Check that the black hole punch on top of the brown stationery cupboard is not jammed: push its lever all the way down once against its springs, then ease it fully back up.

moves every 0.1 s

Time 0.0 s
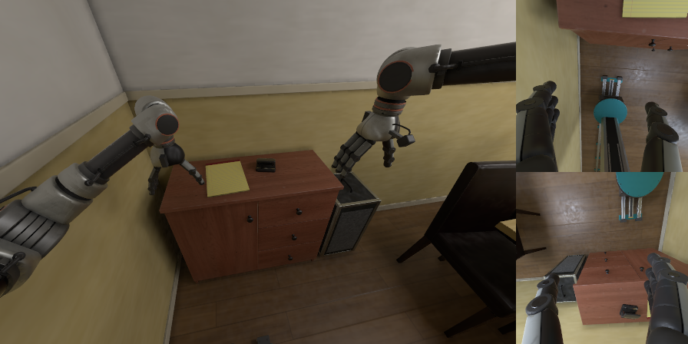C537 R574576356500600500402500482126t500425645i523574647m500574647r477574647e624505287 L434602367500600500598500518126t500576645i523426647m500426647r477426647e391577301

hold
B503500496
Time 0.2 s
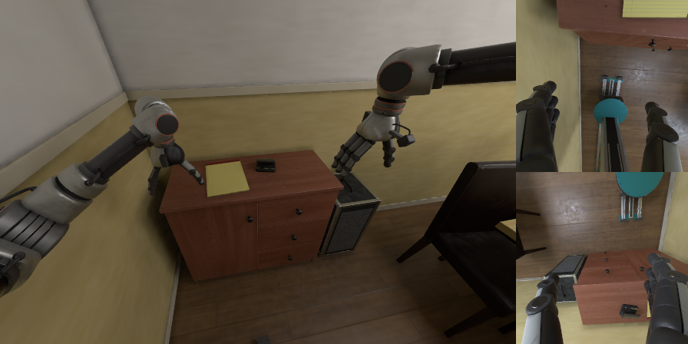C537 R574576356500600500402500482126t500425645i523574647m500574647r477574647e624505288 L434602367500600500598500518126t500576645i523426647m500426647r477426647e391577300

B511500485
B522500471
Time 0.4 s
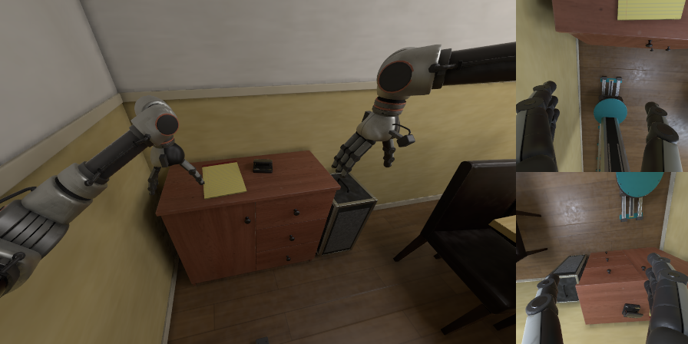C536 R574576356500600501402500482126t500425645i523574647m500574647r477574647e624505289 L434602368500600500598500518126t500576645i523426647m500426647r477426647e391577299

B534501457
B543502445
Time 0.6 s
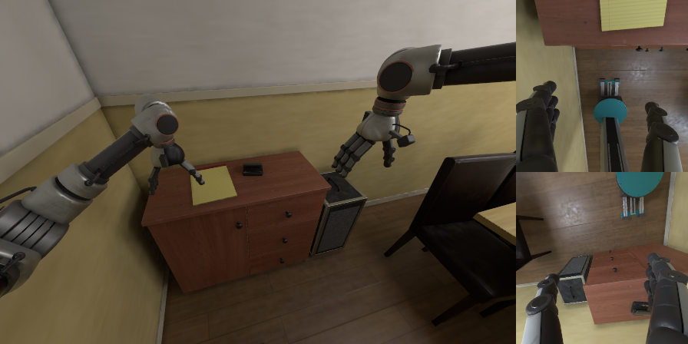C536 R574576356500600500402500482126t500425645i523574647m500574647r477574647e623505288 L434602367500600500598500518126t500576645i523426647m500426647r477426647e390577297

B549504437
B553507431
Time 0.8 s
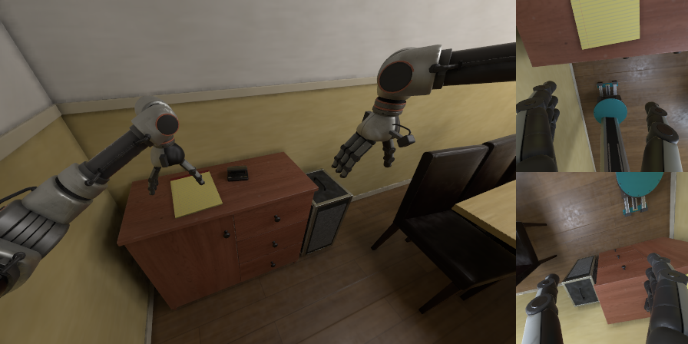C537 R574577356500600500402500482126t500425645i523574647m500574647r477574647e623505287 L434602367500600500598500518126t500576645i523426647m500426647r477426647e390577294

B555510429
B553513429
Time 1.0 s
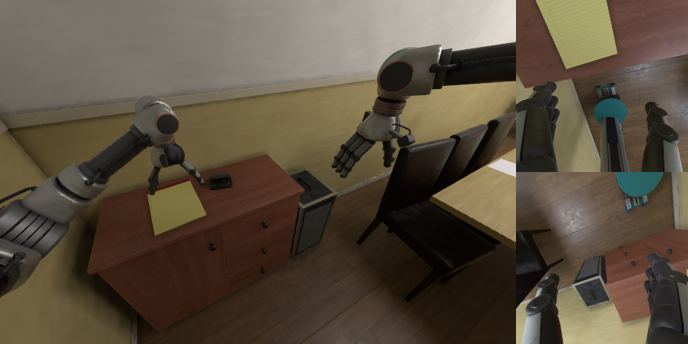C537 R574576356500600500402500482126t500425645i523574647m500574647r477574647e624505288 L434602367500600500598500518126t500576645i523426647m500426647r477426647e390577295

B549514433
B542515441
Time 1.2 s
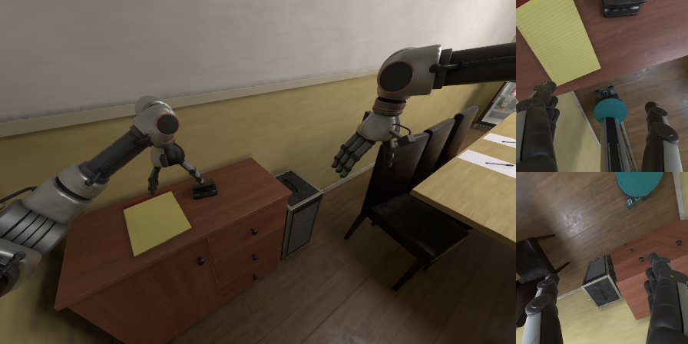C537 R574577356500600500402500482126t500425645i523574647m500574647r477574647e624505287 L434603367500600499598500518126t500576645i523426647m500426647r477426647e391577295

B534515451
B525512463
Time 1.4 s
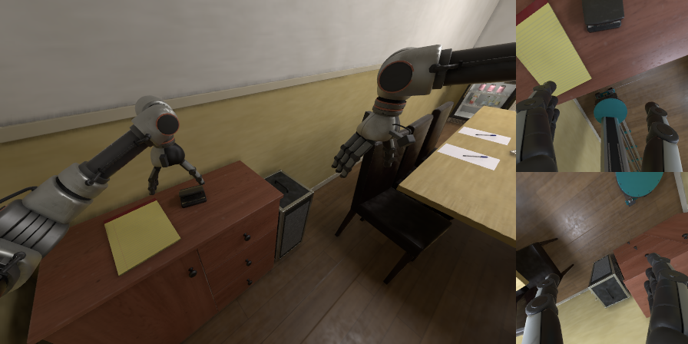C537 R574577356500600500402500482126t500425645i523574647m500574647r477574647e624505287 L434603367500600499598500518126t500576645i523426647m500426647r477426647e391577297

B513506476
hold
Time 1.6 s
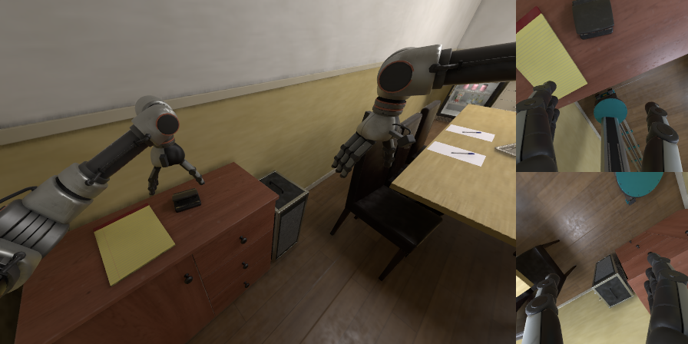C537 R574576356500600500402500482126t500425645i523574647m500574647r477574647e625505287 L435603367500600499598500518126t500576645i523426647m500426647r477426647e392577299

hold
hold
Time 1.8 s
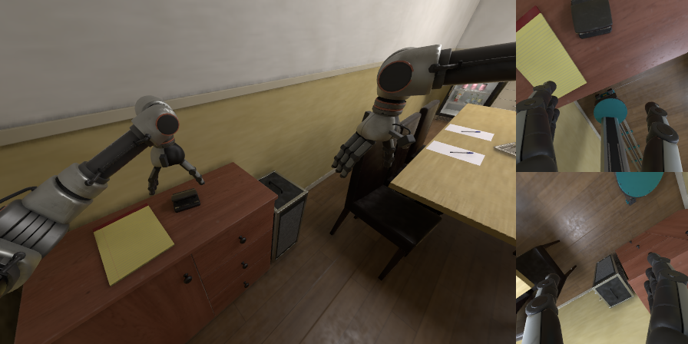C537 R574576356500600500402500482126t500425645i523574647m500574647r477574647e623505288 L434602367500600500598500518126t500576645i523426647m500426647r477426647e391577301

hold
hold
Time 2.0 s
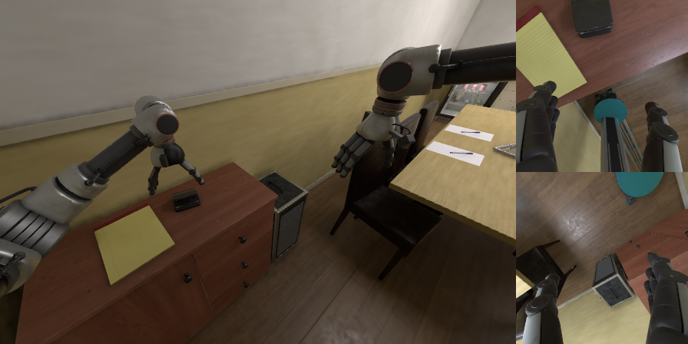C537 R574576356500600500402500482126t500425645i523574647m500574647r477574647e624505288 L434602367500600500598500518126t500576645i523426647m500426647r477426647e391577301

hold
hold
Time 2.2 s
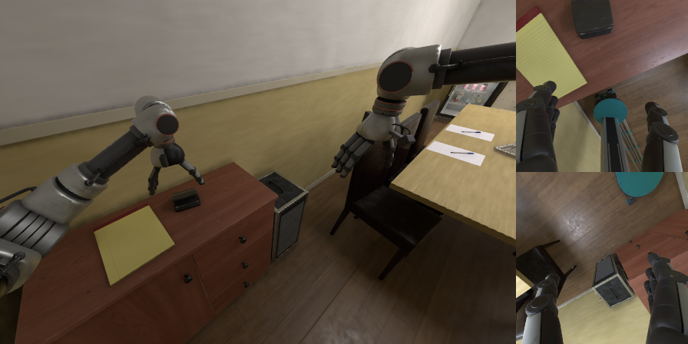C537 R574576356500600500402500482126t500425645i523574647m500574647r477574647e624505287 L434602367500600500598500518126t500576645i523426647m500426647r477426647e391577300

hold
hold
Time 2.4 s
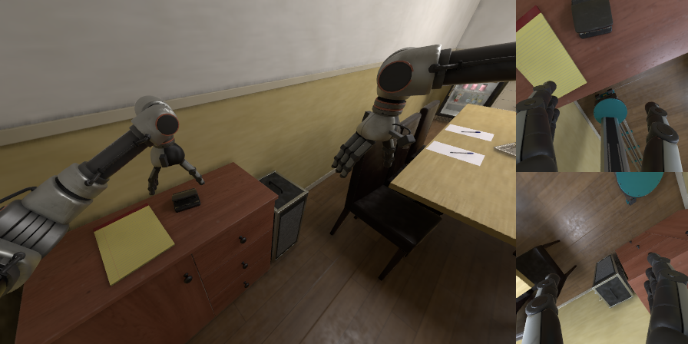C537 R574576356500600500402500482126t500425645i523574647m500574647r477574647e624505288 L434602367500600500598500518126t500576645i523426647m500426647r477426647e391577301

hold
L498504507502499501500t500497500i500503500m500503500r500503500e498495500
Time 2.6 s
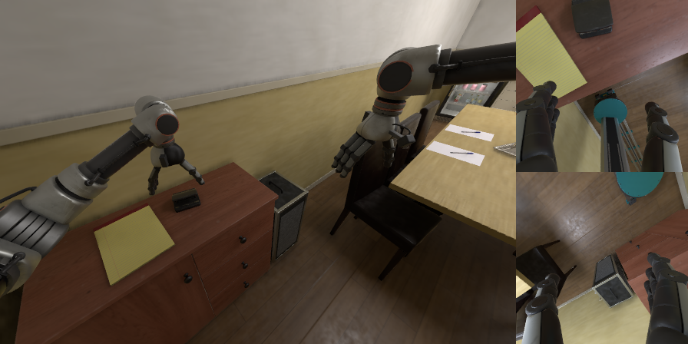C537 R574576356500600500402500482126t500425645i523574647m500574647r477574647e624505287 L434602368500600500598500518126t500576645i523426647m500426647r477426647e391577301

L496507515505498502500t500491500i500509500m500509500r500509500
L493510522507496502500t500488500i500512500m500512500r500512500
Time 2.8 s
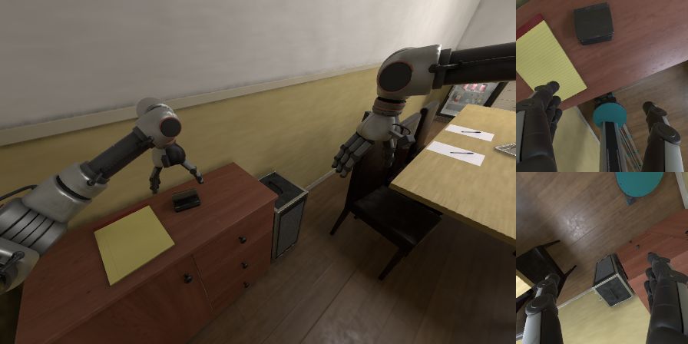C537 R574576356500600500402500482126t500425645i523574647m500574647r477574647e624505287 L433604372498600505598501520120t500570645i523432647m500432647r477432647e391576301

L491514528509495503500t500489500i500511500m500511500r500511500
L489518533512494504500t500492500i500511500m500511500r500511500
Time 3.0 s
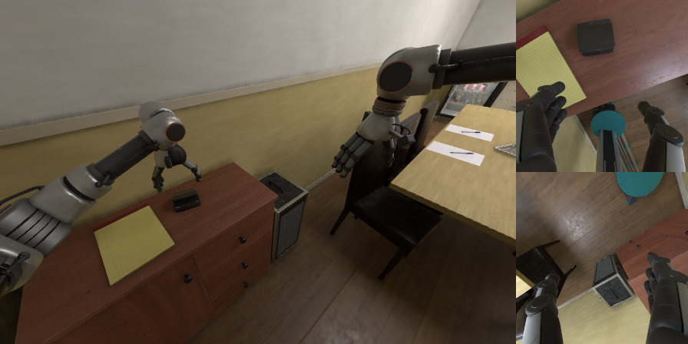C537 R574576356500600500402500482126t500425645i523574647m500574647r477574647e624505287 L431608379496599512597501524106t500563645i523439647m500439647r477439647e392577301

L489520537513493504500t500493500i500511500m500511500r500511500
L489522537513493504500t500494500i500511500m500511500r500511500
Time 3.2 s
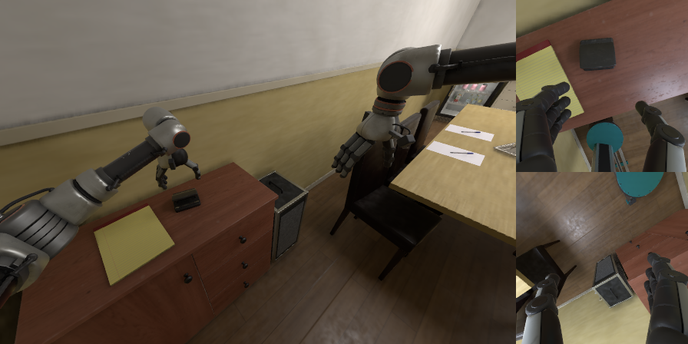C537 R574576356500600500402500482126t500425645i523574647m500574647r477574647e624505287 L428612387492598520595502530096t500560646i523446647m500446647r477446647e394579302

L489524536514494504500t500494500i500511500m500511500r500511500e507509502
L489526535514494505500t500493499i500511500m500511500r500511500e507510500
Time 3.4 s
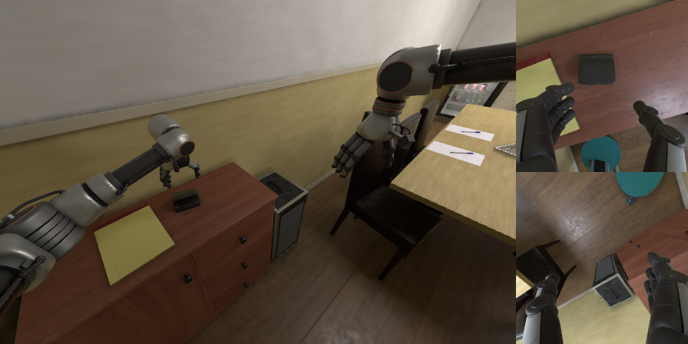C537 R574576356500600500402500482126t500425645i523574647m500574647r477574647e624505287 L426617395488595529594502534086t500557646i523453647m500453647r477453647e396580302

L489528532514493505500t500492499i500511500m500511500r500511500
L492528526512494504500t500491500i500504500m500504500r500504500
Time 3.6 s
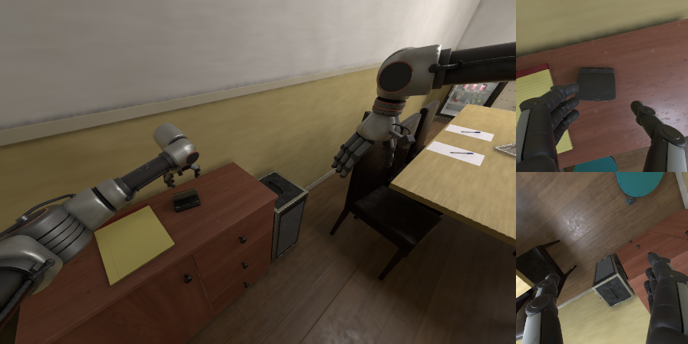C537 R574576356500600500402500482126t500425645i523574647m500574647r477574647e624505287 L424624402483591537592501539075t500552645i523459647m500459647r477459647e399583303

L495526518510495503500t500490500i500504500m500504500r500504500
L497520511508497502500t500490500
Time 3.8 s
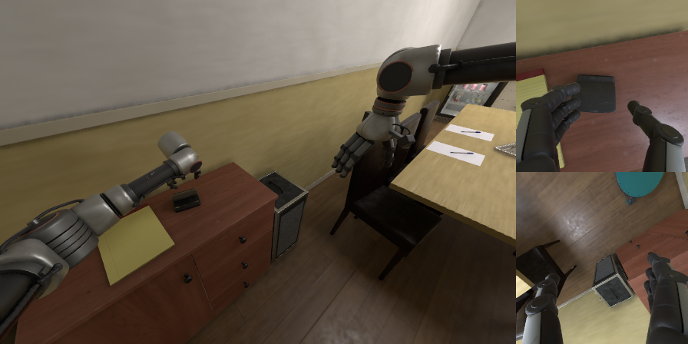C537 R574576356500600500402500482126t500425645i523574647m500574647r477574647e624505287 L423629405480589542591501542069t500547645i523460647m500460647r477460647e401586303

L499515506506498501500t500499500
L499507503t500492499i500507499m500507499r500507499
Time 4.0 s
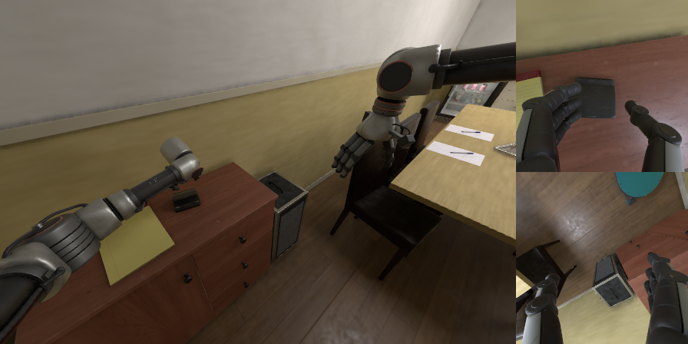C537 R574576356500600500402500482126t500425645i523574647m500574647r477574647e624505287 L422631406479587545590500543065t500545645i523461647m500461647r477461647e401589302

L500503500t500497500i500501500m500501500r500501500
Lt500496500
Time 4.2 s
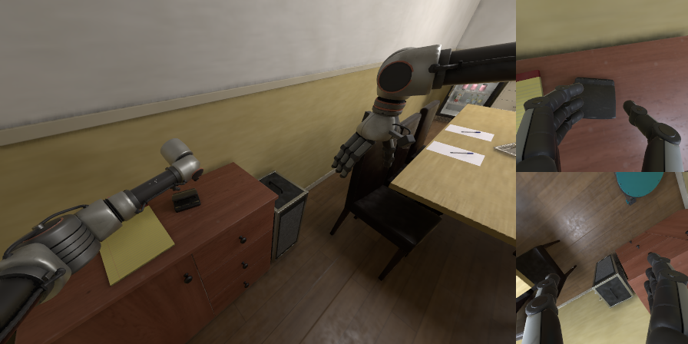C537 R574576356500600500402500482126t500425645i523574647m500574647r477574647e624505287 L422632406479587545590500543060t500541645i523464647m500464647r477464647e401589302

Lt500498500
L500501500
L501507500
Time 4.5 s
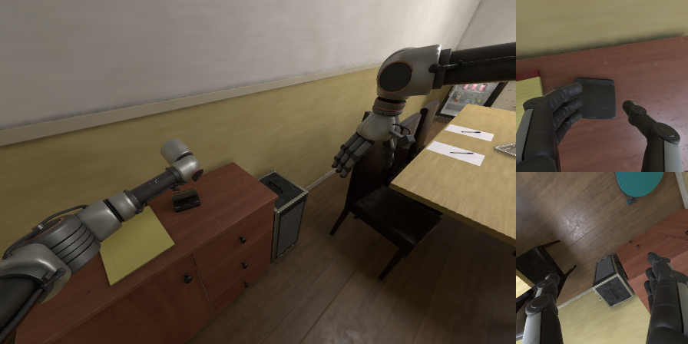C537 R574576356500600500402500482126t500425645i523574647m500574647r477574647e624505287 L422632406479587545590500543060t500540645i523463647m500463647r477463647e401589302

L502513500
L503516500
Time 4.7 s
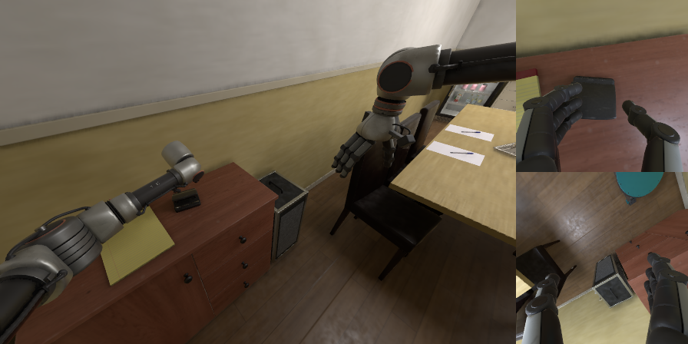C537 R574576356500600500402500482126t500425645i523574647m500574647r477574647e624505287 L423635406479587545590499543060t500540645i523462647m500462647r477462647e402591302

L502516499e502505500
L501514499e501504499
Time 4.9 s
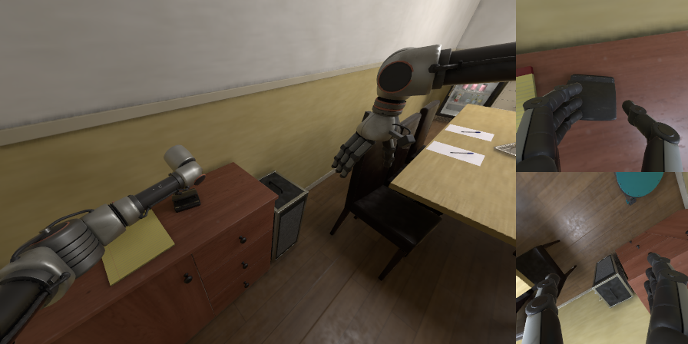C537 R574576356500600500402500482126t500425645i523574647m500574647r477574647e624505287 L423638406479587545590500543060t500540645i523462647m500462647r477462647e402592301

L500512499e501504499
L501511498
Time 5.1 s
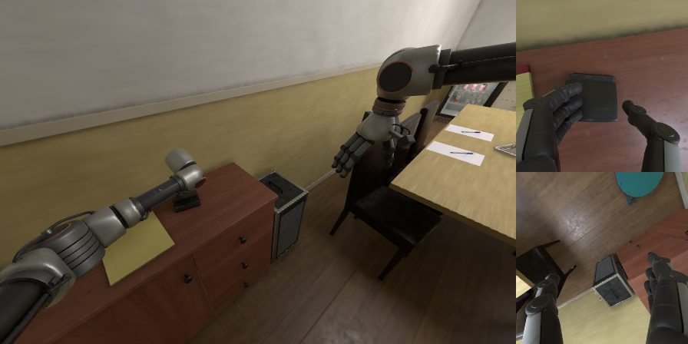C537 R574576356500600500402500482126t500425645i523574647m500574647r477574647e624505288 L423641406479587545590500543060t500540645i523462647m500462647r477462647e403593301

L501513498
L501515499500500500500r500499500
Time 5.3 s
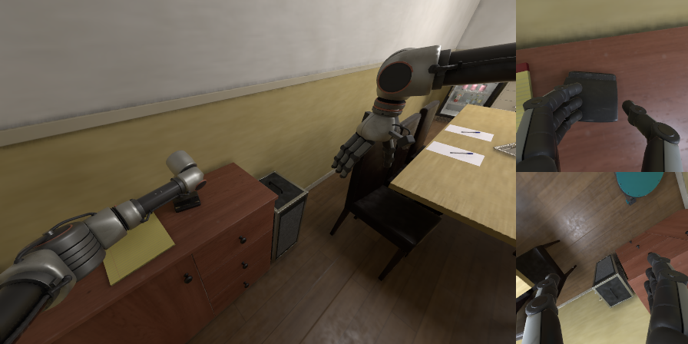C536 R574577356500600500402500482126t500425645i523574647m500574647r477574647e624505288 L424642406478587545590500543060t500540645i523462647m500462647r477462646e403594301

L501516499
L500517500
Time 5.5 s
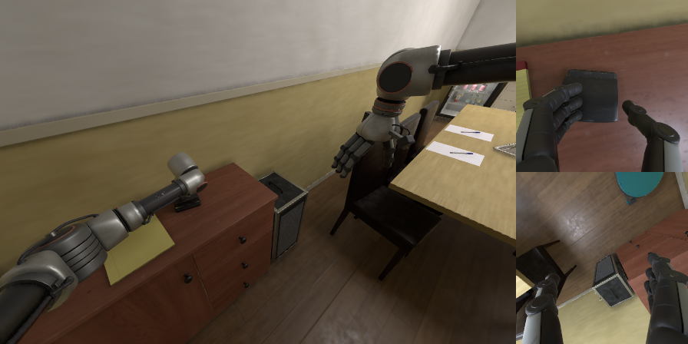C536 R574577356500600500402500482126t500425645i523574647m500574647r477574647e624505288 L424644406478587545590501543060t500540645i523462647m500462647r477462645e403595301

L499517501
L499516502r500499502
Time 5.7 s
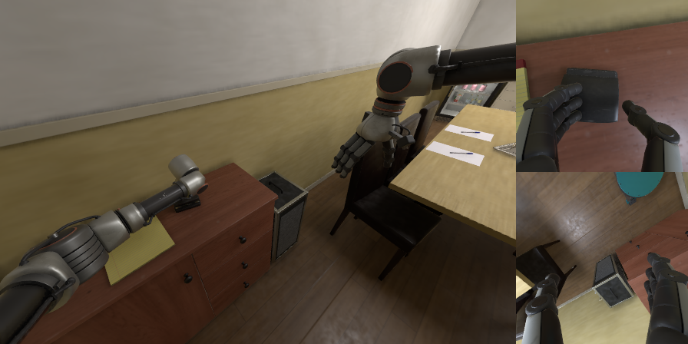C536 R574576356500600500402500482126t500425645i523574647m500574647r477574647e624505288 L424645406477587545590501543060t500540645i523462647m500462647r477462645e404596301

L499517502
L499518502r500499504
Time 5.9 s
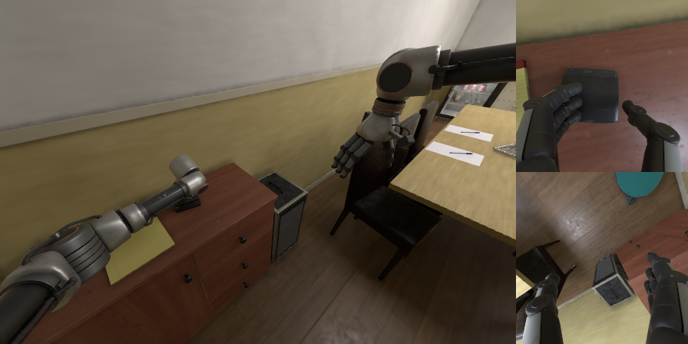C536 R574576356500600500402500482126t500425645i523574647m500574647r477574647e623505289 L424646406477586544590502543060t500540645i523462647m500462647r477462644e404596302

hold
L498517502
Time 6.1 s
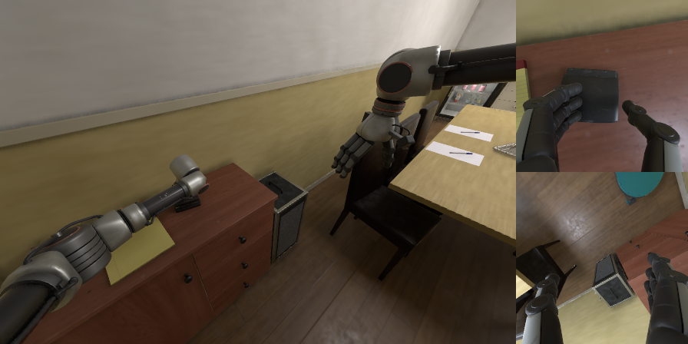C536 R574576356500600500402500482126t500425645i523574647m500574647r477574647e623505289 L424646406476587544590503543060t500540645i523462647m500462647r477462645e405596302

Lr500500504
hold
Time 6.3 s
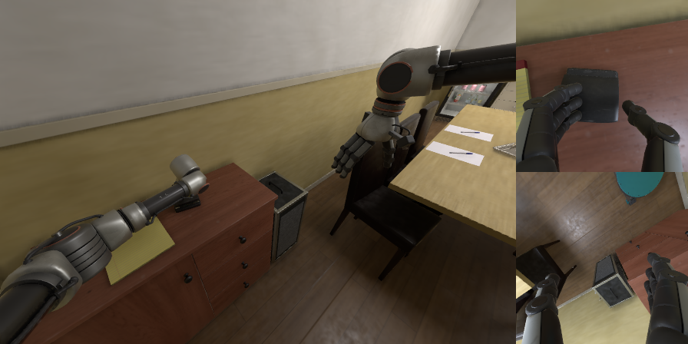C536 R574576356500600500402500482126t500425645i523574647m500574647r477574647e623505289 L424646406476587544590503543060t500540645i523462647m500462647r477462645e405596302

L498515502r500499505
L499512501
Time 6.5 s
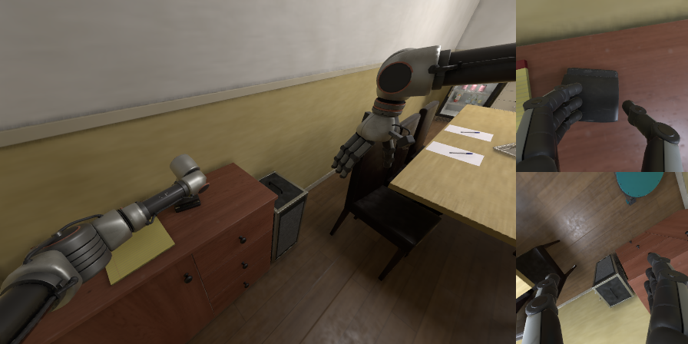C536 R574576356500600500402500482126t500425645i523574647m500574647r477574647e623505289 L424645406476587544590503543060t500540645i523462647m500462647r477462646e405595302

L499510501
L498508501
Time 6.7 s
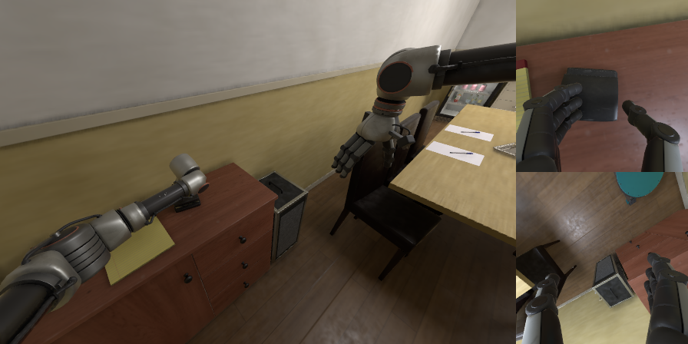C536 R574576356500600500402500482126t500425645i523574647m500574647r477574647e624505288 L424645405477587544590503543060t500540645i523462647m500462647r477462648e404595302

L498506501
L498504502
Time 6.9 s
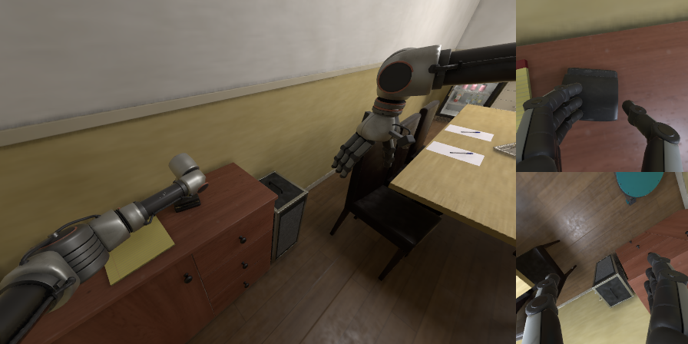C536 R574576356500600500402500482126t500425645i523574647m500574647r477574647e624505288 L424644405477587544590502543060t500540645i523462647m500462647r477463648e404595301

L498503503r500498501
L498502503r500498500
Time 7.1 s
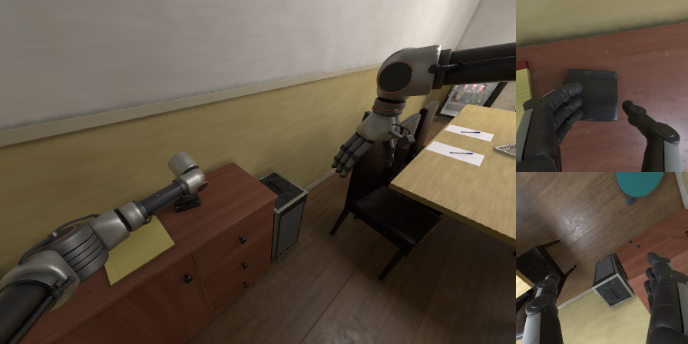C536 R574576356500600500402500482126t500425645i523574647m500574647r477574647e624505288 L424643405477587544590502543060t500540645i523462647m500462647r477463648e404595301

L498502502
L498502502r500498500
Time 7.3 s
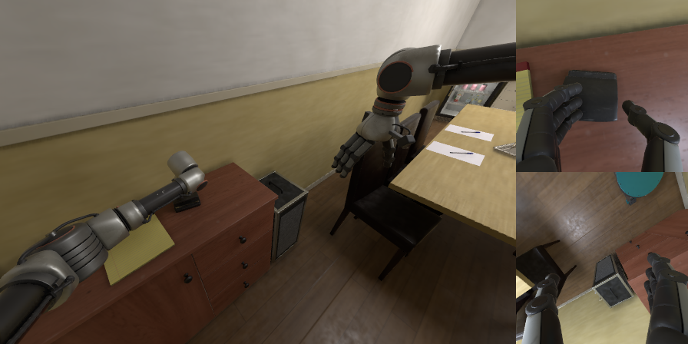C536 R574576356500600500402500482126t500425645i523574647m500574647r477574647e624505288 L424642405478587544590501543060t500540645i523462647m500462647r477463648e403595301

L498501502e496498500
L499500502r500497500
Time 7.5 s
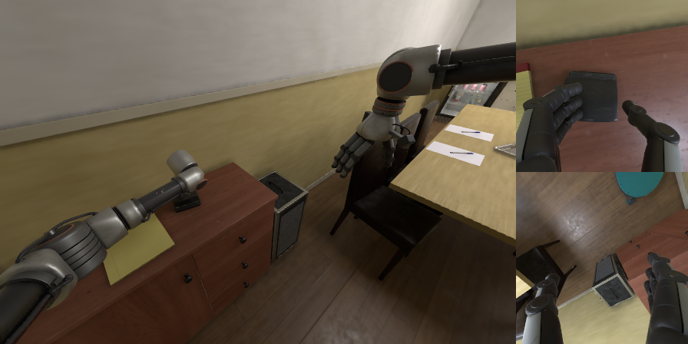C536 R574576356500600500402500482126t500425645i523574647m500574647r477574647e624505288 L424641406478587545590501543060t500540645i523462647m500462647r477463648e403594301

L499499502
L499498502
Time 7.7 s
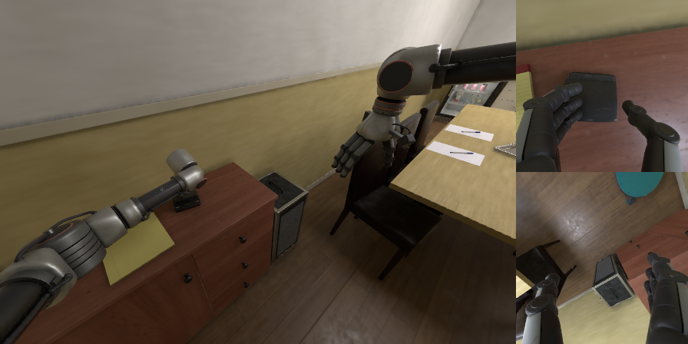C537 R574576356500600500402500482126t500425645i523574647m500574647r477574647e624505287 L424640406478587545590501543060t500540645i523462647m500462647r477462647e403593301

L499497501r500498500
L499495500
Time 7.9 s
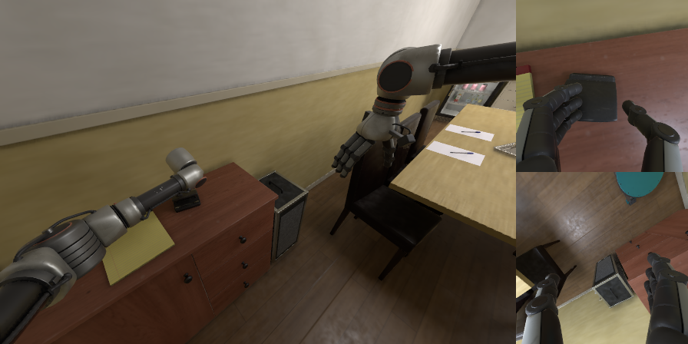C537 R574576356500600500402500482126t500425645i523574647m500574647r477574647e624505287 L424640406478587545590500543060t500540645i523462647m500462647r477461647e403593301

L499491499
L500485499t500502500i500497500m500497500r500497499
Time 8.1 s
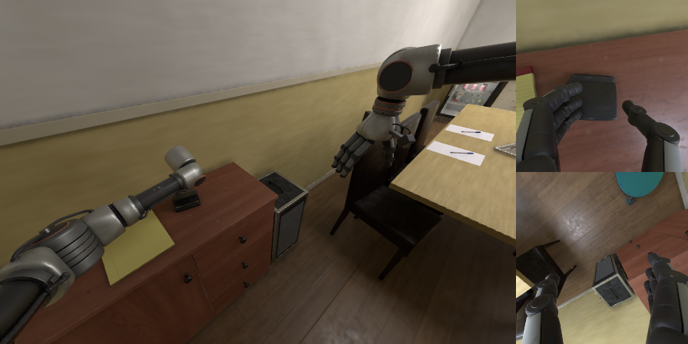C537 R574576356500600500402500482126t500425645i523574647m500574647r477574647e624505287 L423637406478587545590500543060t500540645i523462647m500462647r477460647e402592301

L501477497t500508500i500491500m500491500r500493499
L503471494t500514500i500486500m500486500r500488500e491488500
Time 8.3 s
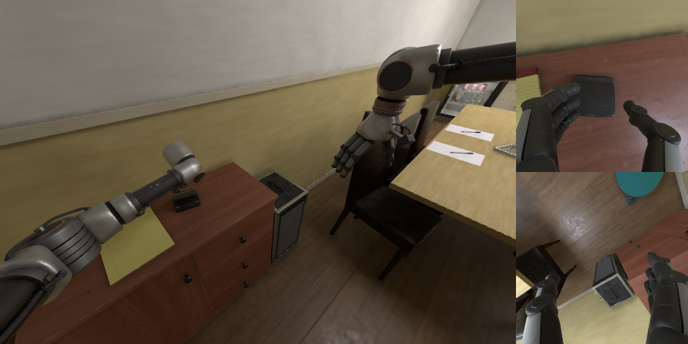C537 R574576356500600500402500482126t500425645i523574647m500574647r477574647e624505287 L424632405479587545590500543068t500544645i523457647m500457647r477457647e401591301

L506466488t500518500i500483500m500483500r500484500e488487499
L508464481t500516500i500482500m500482500r500483500e486489497
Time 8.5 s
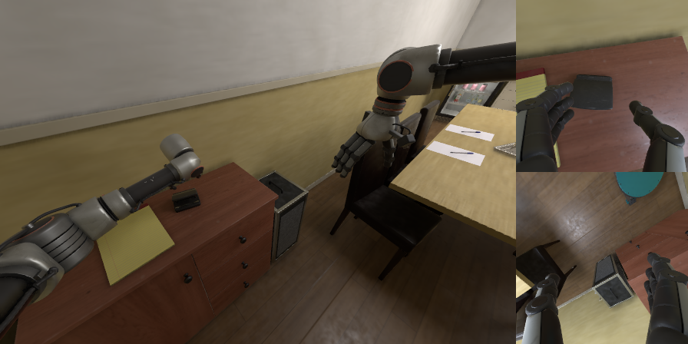C537 R574576356500600500402500482126t500425645i523574647m500574647r477574647e624505287 L425624402479586545590500543089t500554645i523447647m500447647r477447647e398588301

L510468475t500520500i500485500m500485500r500482500e485493495
L512472471t500521499i500483499m500483499r500486500e486495495
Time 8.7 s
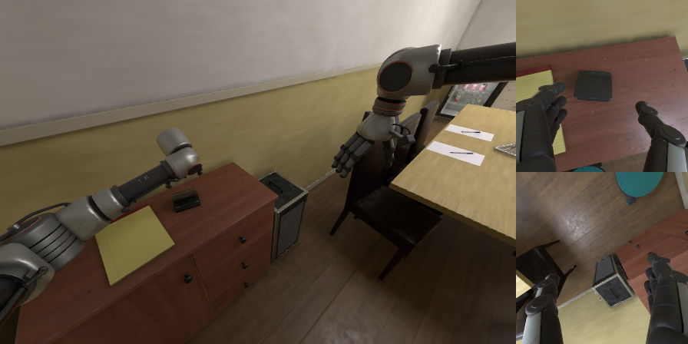C537 R574576356500600500402500482126t500425645i523574647m500574647r477574647e624505287 L428617396479586546590500543110t500565646i523437647m500437647r477435647e395586300

L511478472t500514499
L509485476i500492499m500492499r500493499
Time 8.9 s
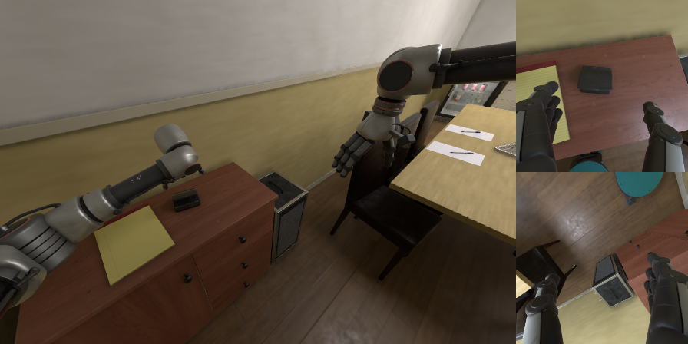C537 R574576356500600500402500482126t500425645i523574647m500574647r477574647e624505287 L430612390479586546590500543126t500574645i523428646m500428646r477430647e392585299

L508492482t500503500i500497500m500497500
L506495488r500497500
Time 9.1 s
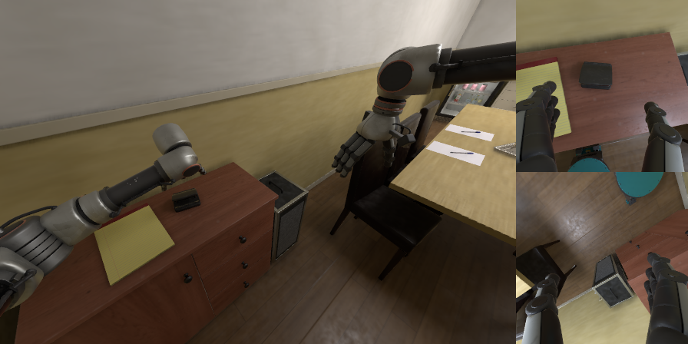C537 R574576356500600500402500482126t500425645i523574647m500574647r477574647e624505287 L431611386479586546590500543126t500575645i523426646m500426646r477426646e391586298

L503497494t500501500
hold
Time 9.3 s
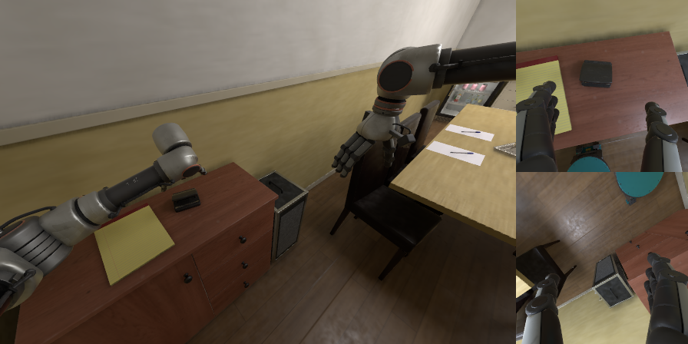C537 R574576356500600500402500482126t500425645i523574647m500574647r477574647e624505287 L432610385479587545590500543126t500576645i523426647m500426647r477425647e391586298

hold
hold
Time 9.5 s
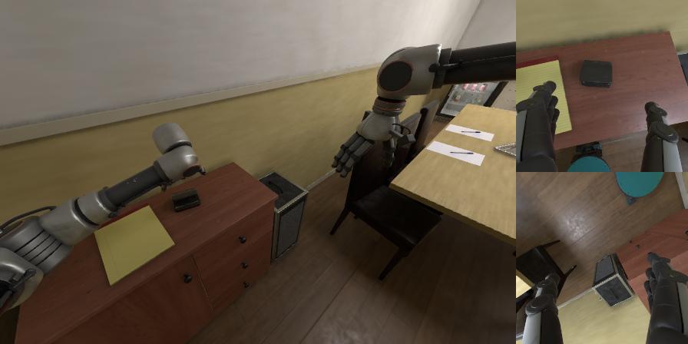C537 R574576356500600500402500482126t500425645i523574647m500574647r477574647e624505287 L432610385479587545590500543126t500576645i523426647m500426647r477426647e391586298

hold
hold
